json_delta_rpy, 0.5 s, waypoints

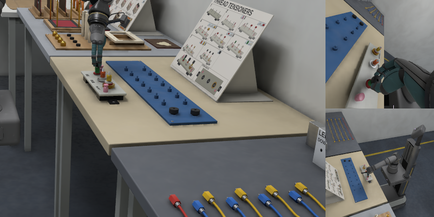R 426 72 69, 1 0 -100, -38 -92 0, 17, tips 13 24 105, 20 53 105, 5 54 105. Base. Camera 35 -1536 470, 34 89 -31, 94 -33 8

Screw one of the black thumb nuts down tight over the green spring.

{"arm": {"position": {"x": 0.0, "y": 0.0, "z": 2.0}, "rotation": {"roll": 0.2, "pitch": 0.3, "yaw": -26.4}, "grip": 0.03, "thumb": {"thumb_x": 0.3, "thumb_y": 18.0, "thumb_z": -6.0}, "index": {"index_x": -1.3, "index_y": -6.1, "index_z": -2.4}, "middle": {"middle_x": -0.4, "middle_y": -7.4, "middle_z": -2.5}}, "base": {"forward": 0.0, "left": -0.4, "turn_left": -0.1}}
